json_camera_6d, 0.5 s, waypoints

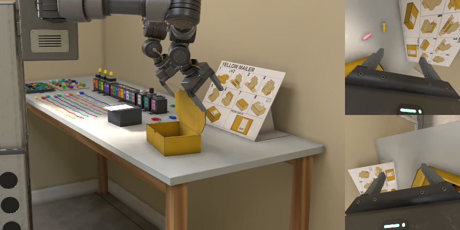R 137 -60 1906, 55 72 43, -59 70 -40, 96. L 46 -116 2221, 62 71 33, 78 -62 -10, 96. Base. Camera 595, 1 -97 -23
{"right": {"position": [0.137, -0.060, 1.906], "rotation": [0.586, 0.032, -0.810, -0.594, 0.696, -0.403], "gripper": 0.096}, "left": {"position": [0.046, -0.116, 2.221], "rotation": [-0.133, -0.319, 0.938, 0.776, -0.623, -0.101], "gripper": 0.096}, "base": [0.000, 0.000, 0.000]}

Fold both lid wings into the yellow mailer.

{"right": {"position": [0.174, -0.030, 1.897], "rotation": [0.426, 0.132, -0.895, -0.663, 0.718, -0.210], "gripper": 0.096}, "left": {"position": [0.052, -0.111, 2.226], "rotation": [-0.256, -0.299, 0.919, 0.745, -0.668, -0.010], "gripper": 0.096}, "base": [0.000, 0.000, 0.000]}
